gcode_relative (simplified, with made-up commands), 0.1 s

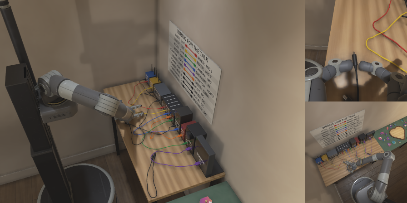R 474 117 21, 13 71 -69, 99 -6 12, 12, tips 0 -19 158, 30 124 157, 0 16 160, -30 125 157. Base. Camera 155 -1349 1382, 26 72 -64, 94 -35 -1

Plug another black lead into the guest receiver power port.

G91 G1 X0.0 Y0.5 Z-4.0 A0.0 B0.0 C0.0 S12.4
